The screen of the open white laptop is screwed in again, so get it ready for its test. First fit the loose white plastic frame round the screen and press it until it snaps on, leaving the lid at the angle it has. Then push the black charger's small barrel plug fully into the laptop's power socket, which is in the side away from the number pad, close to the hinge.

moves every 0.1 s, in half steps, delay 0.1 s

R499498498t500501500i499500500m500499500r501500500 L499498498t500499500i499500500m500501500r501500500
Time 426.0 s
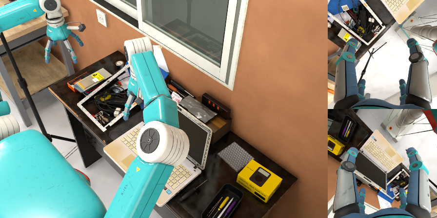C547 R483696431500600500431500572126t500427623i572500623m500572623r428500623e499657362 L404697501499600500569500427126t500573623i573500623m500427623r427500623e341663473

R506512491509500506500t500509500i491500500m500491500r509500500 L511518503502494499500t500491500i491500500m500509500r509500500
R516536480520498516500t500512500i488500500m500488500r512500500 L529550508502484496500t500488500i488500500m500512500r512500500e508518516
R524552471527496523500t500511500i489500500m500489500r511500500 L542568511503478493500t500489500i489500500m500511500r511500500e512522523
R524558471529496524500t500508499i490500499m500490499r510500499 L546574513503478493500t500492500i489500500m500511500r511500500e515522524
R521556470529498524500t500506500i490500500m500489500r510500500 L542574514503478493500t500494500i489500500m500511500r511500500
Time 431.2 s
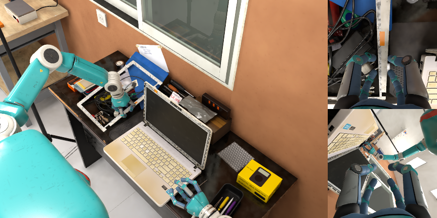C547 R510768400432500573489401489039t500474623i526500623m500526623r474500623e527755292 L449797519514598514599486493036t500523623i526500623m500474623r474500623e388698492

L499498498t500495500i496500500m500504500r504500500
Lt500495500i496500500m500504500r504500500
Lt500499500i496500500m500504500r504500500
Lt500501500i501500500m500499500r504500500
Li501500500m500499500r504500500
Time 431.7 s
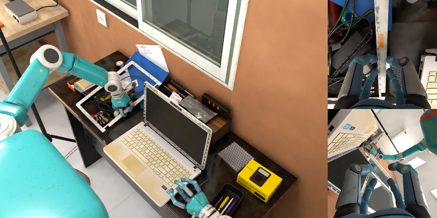C547 R510768400432500573489401489039t500474623i526500623m500526623r474500623e527755292 L449797519514598514599486493029t500520624i523500623m500477623r479500623e388698492

Lr505500500
Lt500499500i499500500m500501500r501500500
Lt500493497i490500496m500510496r508500496
hold
Li491500497m500508497
Lt500496498i491500497m500509497r509500496
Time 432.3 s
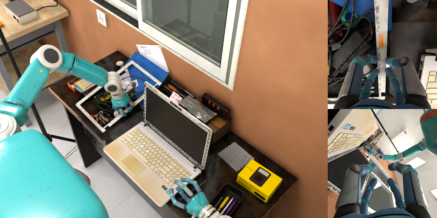C547 R510768400432500573489401489039t500474623i526500623m500526623r474500623e527755292 L449797519514598514599487493024t500516622i521500622m500479622r482500623e388698492

Lt500495498i490500496m500510496r510500496
Lt500494498i489500496m500512496r511500495
L500492500t500493497i487500495m500513495r513500494
L500486500t500492496i486500494m500514494r514500493
L499476498i485500493m500515493r515500493
L496468498t500491495i484500492m500517492r516500492
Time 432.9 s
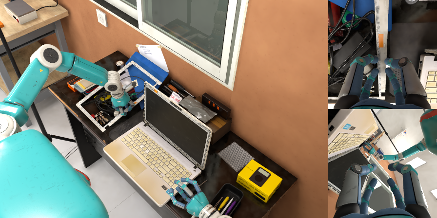C547 R510768400432500573489401489039t500474623i526500623m500526623r474500623e527755292 L449795519514598514599486493024t500516622i521500623m500479623r482500623e387697492

L493462497t500490495i482500491m500518491r518500491
L491456496t500489494i481500490m500519490r519500490
L492464498t500488494i480500489m500520489r520500489
hold
Lt500487493i478500488m500507497r507500496
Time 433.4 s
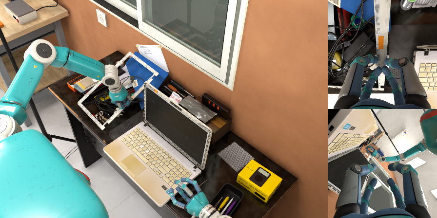C547 R510768400432500573489401489039t500474623i526500623m500526623r474500623e527755292 L448786518515598514599486493009t500515621i521500623m500492616r496500616e384692492

L499498498i477500487m500508497r507500496
Lt500486492i476500486m500509495r508500495
Li474500485m500510494r509500494
L500508500t500485491i473500484m500511493r510500493
L503522501t500484490i472500483m500512492r511500492
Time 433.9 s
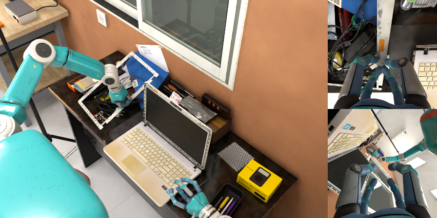C547 R510768400432500573489401489039t500474623i526500623m500526623r474500623e527755292 L448787518514598514599486493008t500514621i520500623m500493617r496500616e384692492

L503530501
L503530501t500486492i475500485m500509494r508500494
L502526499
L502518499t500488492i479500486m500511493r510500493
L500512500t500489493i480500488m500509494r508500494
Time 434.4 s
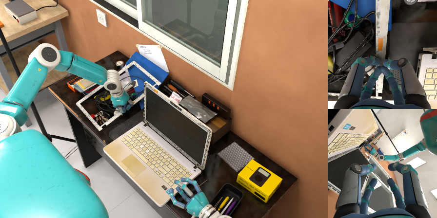C547 R510768400432500573489401489039t500474623i526500623m500526623r474500623e527755292 L449795518514598514599487493006t500512620i516500621m500493617r497500616e387697492

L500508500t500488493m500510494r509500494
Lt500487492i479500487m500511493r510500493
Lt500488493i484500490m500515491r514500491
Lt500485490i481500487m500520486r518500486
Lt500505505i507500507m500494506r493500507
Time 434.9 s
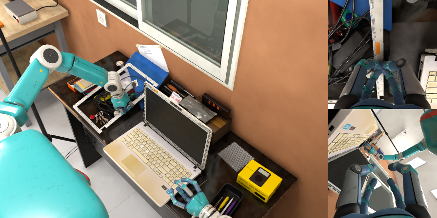C547 R510768400432500573489401489039t500474623i526500623m500526623r474500623e527755292 L449797519514598514599487493001t500507619i506500617m500493617r496500616e388698492

L497498499t500504505i506500507m500494506
Lt500508504i512500505m500489505r488500506
Lt500516501i519500503m500482503r480500503
Lt500520500i528500501m500473501r471500501
Li528500500m500473500r480500500
Li524500499m500476500r490500500
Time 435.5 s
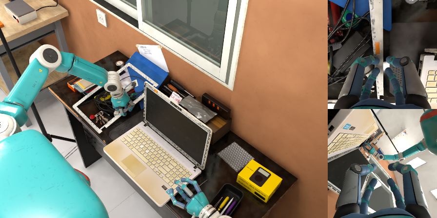C547 R510768400432500573489401489039t500474623i526500623m500526623r474500623e527755292 L449796518515598514599486493039t500527623i526500622m500475622r473500623e387698492

Lt500503500i516500499m500482500
Li499500501m500499501
Li492500501m500508501
Li490500501m500510501
Lm500507501
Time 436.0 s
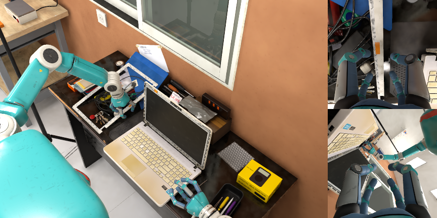C547 R510768400432500573489401489039t500474623i526500623m500526623r474500623e527755292 L449797519514598514599487493057t500532623i538500623m500462623r467500623e388698492

Li496500500m500504500
L500496500
L507492512500498500500
L516488525497498499500
L518490529497498499500
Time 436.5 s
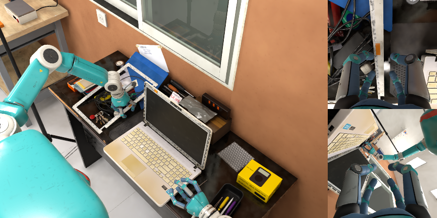C547 R510768400432500573489401489039t500474623i526500623m500526623r474500623e527755292 L450796521514598514599487494052t500532623i533500623m500467623r467500623e388700492

L514492526
L511496517500498500500
L504504507
hold
hold
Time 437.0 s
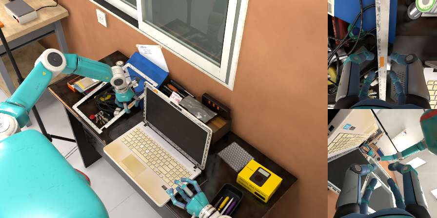C547 R510768400432500573489401489039t500474623i526500623m500526623r474500623e527755292 L453796526514598513599487496052t500532623i533500623m500467623r467500623e391703492

hold
L500500500t500495500i496500500m500505500r505500500
L500502500
Lt500495500i496500500r505500500
Lt500495500i496500500m500505500r505500500
